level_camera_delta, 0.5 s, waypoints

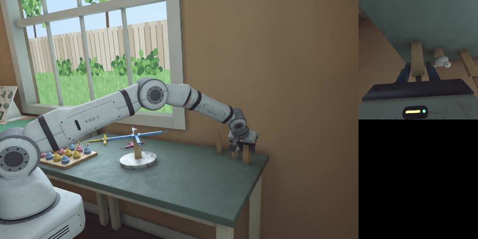R 287 420 1079, 35 77 53, -83 0 56, 42. Camera 487, -1 24 97, 100 5 0

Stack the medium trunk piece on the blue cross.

R500498500500500500476
